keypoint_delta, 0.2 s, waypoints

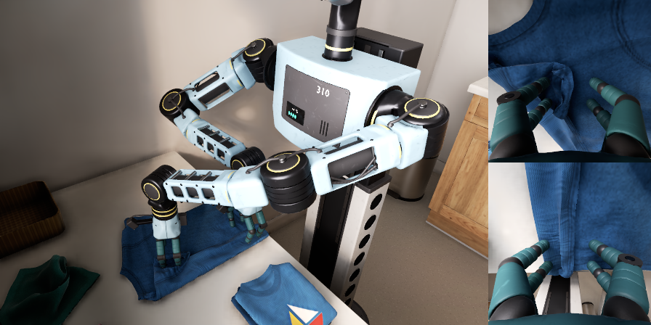R 23 728 746, 0 100 0, -60 0 80, 55, tips 19 -36 131, 19 35 131, -19 36 131, -19 -35 131. L -172 729 656, 0 100 0, -18 0 98, 56, tips 19 36 131, 19 -36 131, -19 -36 131, -19 35 131. Base. Camera 759, 1 56 83, 100 -3 0

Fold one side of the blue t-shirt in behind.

R497500504506501493495501507t500496500i500505500m500504500r500495500 L500500505498499507501499491t500504500i500496500m500496500r500505500 B500500500
